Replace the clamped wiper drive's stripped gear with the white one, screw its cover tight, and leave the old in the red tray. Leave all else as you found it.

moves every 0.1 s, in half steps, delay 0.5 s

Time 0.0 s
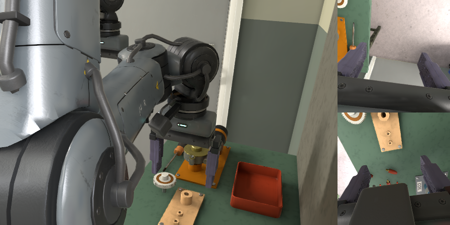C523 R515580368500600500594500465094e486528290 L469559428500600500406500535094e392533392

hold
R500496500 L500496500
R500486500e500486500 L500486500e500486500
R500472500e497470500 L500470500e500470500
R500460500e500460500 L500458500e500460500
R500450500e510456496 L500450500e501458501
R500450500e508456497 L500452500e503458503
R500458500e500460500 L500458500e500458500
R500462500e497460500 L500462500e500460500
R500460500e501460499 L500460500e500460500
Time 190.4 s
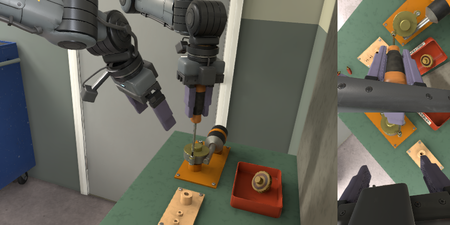C523 R501565402540586532562500421094e413485332 L524567413499600501598501520028e481506491

L499504499499610501500
L497504500499610499500
L497504500499610499500
L499504499500610500500
L499504499500610500500e525494491
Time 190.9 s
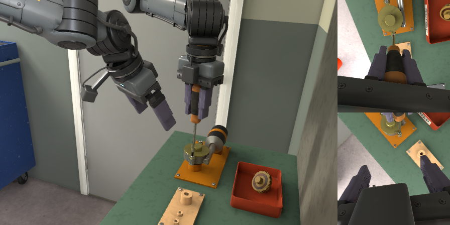C523 R501565402540586532562500421094e413485332 L524567412500600501558501419028e484505488

L499504499500610500500e513498501
L499504501499610499500e506500508
L500504500500610500500e504500507
L500504500500612500500e506500503
L500504500500604500500e514498503
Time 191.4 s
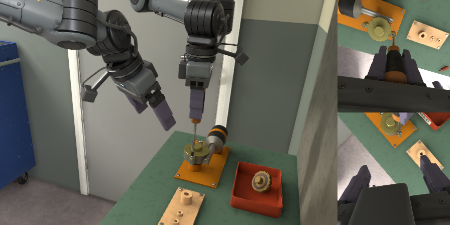C523 R501565402540586532562500421094e413485332 L524567412501600500469501405028e489504485

L500502500499564499500
L500502500499522499500
hold
hold
L500494500
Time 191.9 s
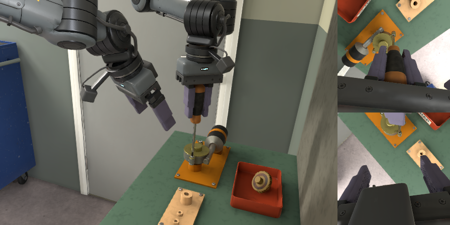C523 R501565402540586532562500421094e413485332 L524567412500600500402500479028e491504484

L500488500499494499500
L501490499500456500500
L501496501500418500500
L500498500500402500500
L500500500500398500500
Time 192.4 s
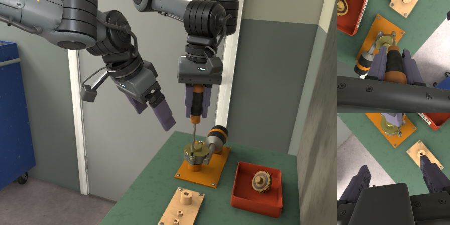C523 R501565402540586532562500421094e413485332 L524567412500600500400500497028e492503484

L500500500500398500500
L500500503500400500500
L501500501500400497500
L500500500501400499500
L500498500500400500500
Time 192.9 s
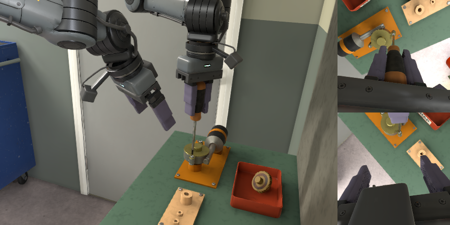C523 R501565402540586532562500421094e413485332 L524566412500600500427500432028e485505486

L499500499500398500500
L499500501500398500500
L500500500499400499500
L500500500500400500500
L500498500500400500500
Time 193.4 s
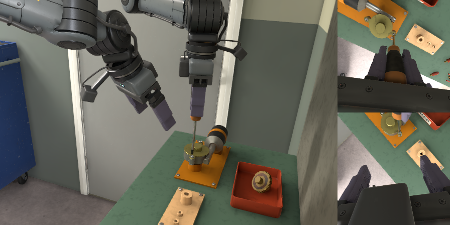C523 R501565402540586532562500421094e413485332 L524566412500600501506501400028e482506489

L499498499500398500500
L500500500500398500500
L500500500500400500500
L500500500500400500500
L500500500500400500500
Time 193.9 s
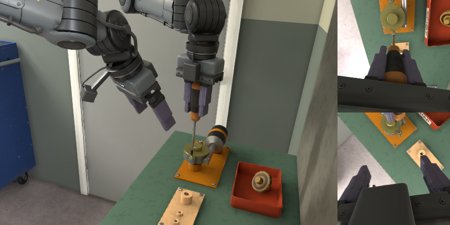C523 R501565402540586532562500421094e413485332 L524566412500600501586501449028e481506491

L501498499500400500500
L501498499500398500500e510498481
L500500500501398501500
L499500499501400501500
L500500500501406499500
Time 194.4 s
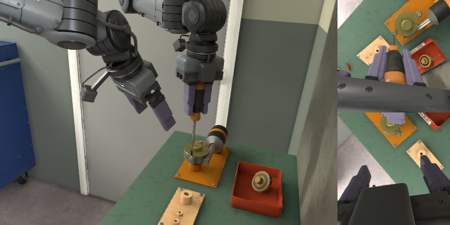C523 R500565402540586532562500421094e413485332 L524566412499600500590501543028e480506491

L500500500500442500500
L500500500500482500500
hold
hold
L500502503
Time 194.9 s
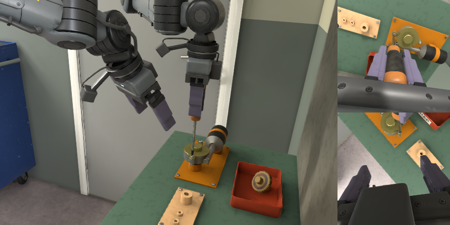C523 R501565402540586532562500421094e413485332 L524566412499600499515501599028e482505487

L501506504500500500500
L500510503
L500510500500508500500
L500508500500544500500
L501504501500582500500
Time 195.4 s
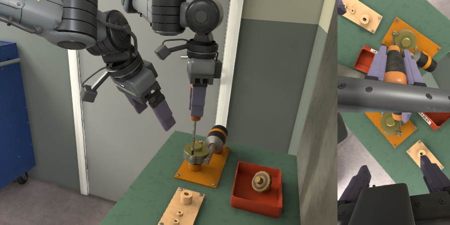C523 R501565402540586532562500421094e413485332 L524566412499600499498501600028e483505486

L499504501500600500500
L497504500501604499500
L497504500501604499500
L499504501500604500500
L499504501500604500500
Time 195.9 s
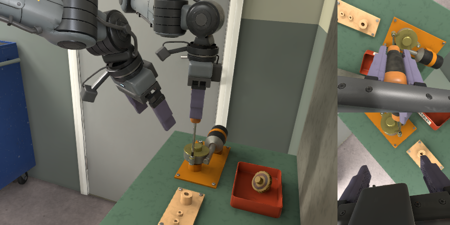C523 R501565402540586532562500421094e413485332 L524567413499600499530501595028e481505487

L497504500500604500500
L499504499500604500500
L499504499500606500500
L499504499500606500500
L499504499500606500500
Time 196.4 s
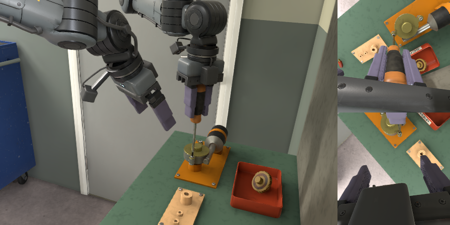C523 R501565402540586532562500421094e413485332 L524567413499600500596500528028e481506491

L499504499500606500500
L499504499500598500500
L497504500500564500500
hold
hold
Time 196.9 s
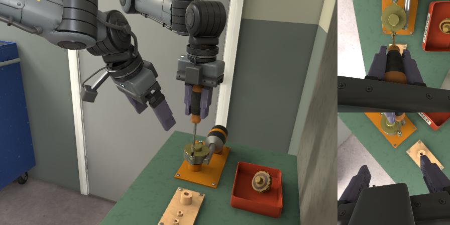C523 R501565402540586532562500421094e413485332 L524567412500600501582500443028e481506491

L497504500500532500500
L499504499500558500500
L499504499500566500500
L499504501500564500500
L499504501500542500500
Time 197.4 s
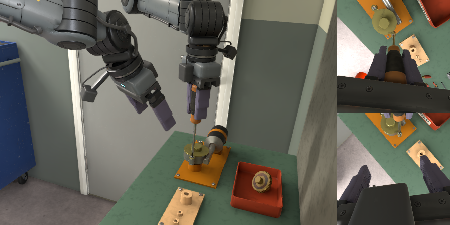C523 R501565402540586532562500421094e413485332 L524567412501600501540501408028e482506491

L499504501500518500500
hold
hold
R501502501503500497460 L499502501500504500500
R506502503507500490460 L499496501500500500500
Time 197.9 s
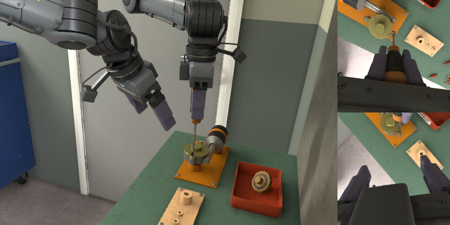C523 R501565402540586532562500421094e413485332 L524567412501600501495501400028e484506489

R510504504514500483460 L499482501
R514506505519500477500 L500466500
R517506503521502473460 L500470497
R518506504521502470467 L500480500500492500500
R518506504523500470500 L500488500500456500500
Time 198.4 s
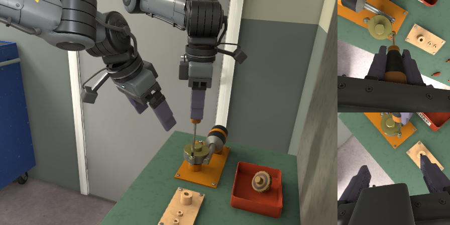C523 R501565402543583534562500421094e412485332 L524567412501600500494500400028e484506490

R518506504523500470500 L500494500500420500500
R517504503522500471500 L500498500500406500500
R516504507522500471500 L501498501500402500500
R517504503523500470500 L500496500500402500500
R516504504523500470500 L500496500500402500500
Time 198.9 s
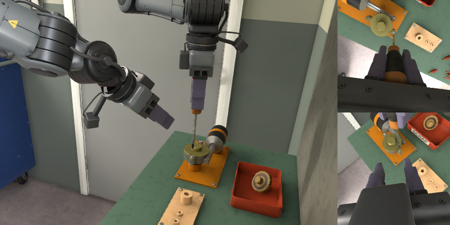C523 R505567403560565547561500421034e408485334 L524561412501600500501500400028e480506488

R514504503522500471500 L500498500500402500500
R517504505522500471500 L500496500500402500500
R530504512518502476500 L500496500500402500500
R541504526515500481500 L500496500500402500500
R547502534 L500496500500402500500
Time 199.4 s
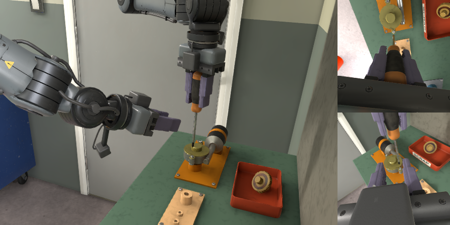C523 R510568404574534558562500421034e408490340 L524560412500600501580501440028e480506490

R547502534503500497500 L501496499500408500500
R537504528 L500498500500444500500
R527502521 L499500501500482500500
R512502511 L500500500
R503500503
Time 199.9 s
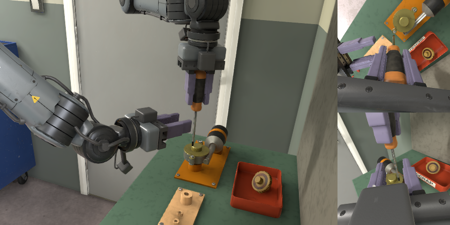C523 R518570408579506561561500421034e417498351 L524559412499600500595501530028e481506492

hold
R500500500500500500466
hold
hold
hold
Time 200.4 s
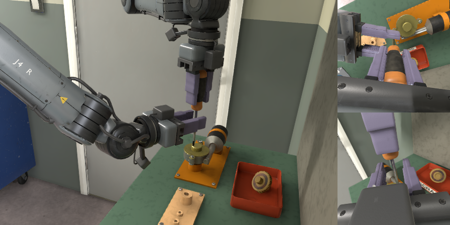C523 R526570414579505561561500421034e425501356 L524559412499600500579501561028e482506492

hold
hold
hold
hold
L501500499500500500532
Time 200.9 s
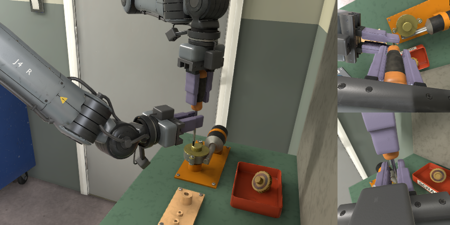C523 R526570414579505561561500421009e425501356 L524559412499600500579501561028e482506492

hold
hold
L500500500
hold
hold
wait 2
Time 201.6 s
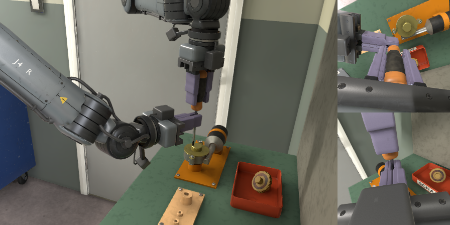C523 R526570414579505561561500421004e425501356 L524559412499600501579501561028e482506491

L496500504
L489500514
L478500532e495502534
L463502550e487504557
L464502569e474502573
L476502585
